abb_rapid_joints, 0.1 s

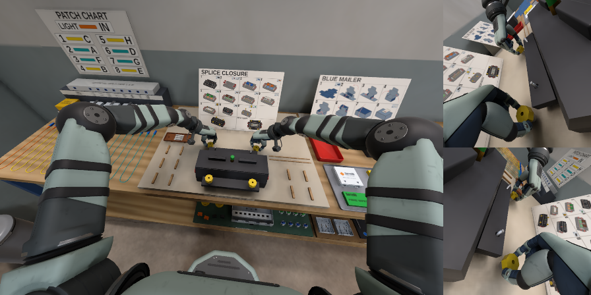R joints 118 17 26 77 -3 -27 -65, 608 -110 55, 0 -1 -100, 51 86 -1, 13, tips 13 22 104, 13 57 105, 5 38 53, -8 36 47. L joints 116 21 32 76 4 -28 -71, 610 114 55, 1 0 -100, -50 87 0, 12, tips 13 -22 104, 13 -57 105, 5 -37 53, -9 -36 47. Torso joints 675. Base. Head 6 49. Camera 134 8 585, 65 7 -76, 10 -99 0
T_ROB_R: MoveAbsJ [117.6,17.2,25.7,76.6,-2.9,-27.5,-64.7], vmax, fine, tool0;
T_ROB_R: g_MoveTo 12.5;
T_ROB_R: Set_thumb [12.8,22.3,104.1];
T_ROB_R: Set_index [12.7,57.2,105.3];
T_ROB_R: Set_middle [5.2,37.6,53.0];
T_ROB_R: Set_ring [-8.3,36.0,46.9];
T_ROB_L: MoveAbsJ [115.7,20.8,31.9,76.2,3.5,-27.9,-71.1], vmax, fine, tool0;
T_ROB_L: g_MoveTo 12.4;
T_ROB_L: Set_thumb [12.6,-22.2,104.3];
T_ROB_L: Set_index [12.7,-57.2,105.4];
T_ROB_L: Set_middle [5.2,-37.3,52.9];
T_ROB_L: Set_ring [-8.6,-36.2,47.0];
Set_torso [674.8];
Set_base [0.0,0.0,0.0];
Set_head [5.9,48.8];

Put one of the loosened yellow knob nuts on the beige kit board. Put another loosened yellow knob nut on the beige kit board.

T_ROB_R: MoveAbsJ [117.5,17.3,25.7,76.7,-2.9,-27.3,-64.8], vmax, fine, tool0;
T_ROB_R: g_MoveTo 0.0;
T_ROB_R: Set_thumb [12.7,35.3,101.1];
T_ROB_R: Set_index [15.2,43.0,101.3];
T_ROB_R: Set_middle [5.2,37.6,52.9];
T_ROB_L: MoveAbsJ [115.4,20.8,31.8,76.2,3.4,-27.7,-71.2], vmax, fine, tool0;
T_ROB_L: g_MoveTo 0.0;
T_ROB_L: Set_thumb [13.5,-36.2,100.3];
T_ROB_L: Set_index [14.7,-43.3,101.6];
T_ROB_L: Set_middle [5.2,-36.8,53.5];
T_ROB_L: Set_ring [-8.6,-36.2,46.9];
Set_base [0.1,0.0,0.0];
